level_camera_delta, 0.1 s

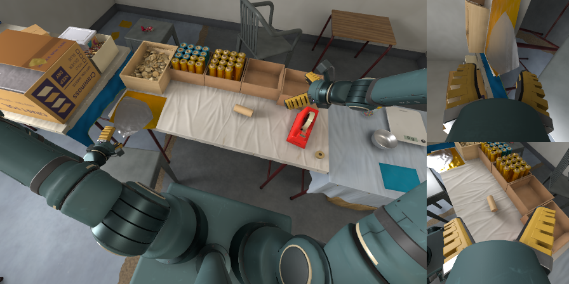R 285 459 443, -54 57 63, 64 -22 74, 87. L -429 673 378, 10 39 92, 1 92 -39, 63. Camera 743, 0 89 47, 100 0 0

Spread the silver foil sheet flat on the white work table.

R500500500 L500543507502500505499
